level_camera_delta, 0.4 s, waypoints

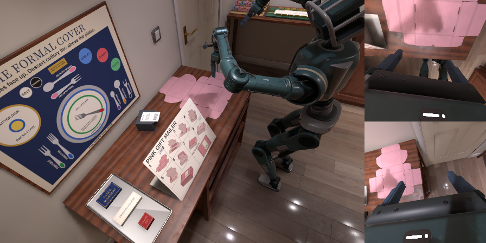R 334 591 1317, -54 80 26, 46 2 89, 110. L 134 698 967, 0 100 0, 63 0 78, 110. Base. Camera 978, -9 76 65, 99 11 0

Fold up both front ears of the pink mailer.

R553581498472516456500 L500500501 B500500500
